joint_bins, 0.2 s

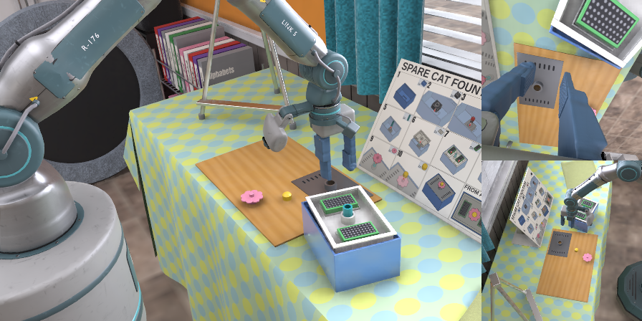R joints 4 52 90 1 38 -86, 642 -35 115, 1 1 -100, -99 14 0, 44. Torso joints 247. Camera 42 -838 726, 38 79 -49, 86 -49 -13

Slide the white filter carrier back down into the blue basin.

140 115 143 126 126 129 124 128
